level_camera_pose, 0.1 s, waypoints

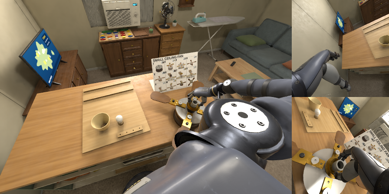R 312 575 427, 0 100 0, -82 0 58, 45, tips 15 17 124, 23 76 126, 6 77 126, -10 41 63, -22 40 57. L -465 277 -37, 0 100 0, 64 0 -77, 96, tips 15 12 123, 21 -106 124, 4 -106 125, -13 -107 122, -28 -104 102. Base. Head -40 50. Camera 761, 0 77 64, 100 0 0
R578644357500600500418500558045t500500500i500500500m500500500r500500500l500500500 L384569241500600500564500423096t500500500i500500500m500500500r500500500l500500500 B500500500 E500500

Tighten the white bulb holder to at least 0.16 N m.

R578644357500600500418500557045t500499500r500500501l500500501 B500500499 E504498
